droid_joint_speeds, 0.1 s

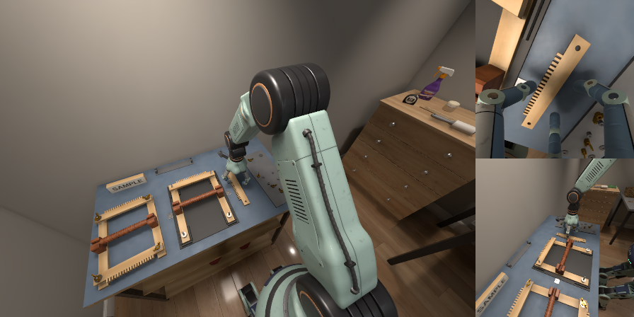R joints 2 33 106 0 33 88, 472 -15 48, 0 0 -100, 0 -100 0, 63, tips 0 -39 146, 35 20 147, -34 20 147. Torso joints 281. Base. Camera 44 177 710, 61 -28 -74, -42 -91 0

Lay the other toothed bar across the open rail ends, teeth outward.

[0.00, 0.12, 0.00, 0.00, -0.12, 0.00, 0.55, 0.000, 0.000, 0.000, 0.000, 0.000, 0.000, 0.000, 0.000, 0.000, 0.000, 0.000, 0.000, 0.00]
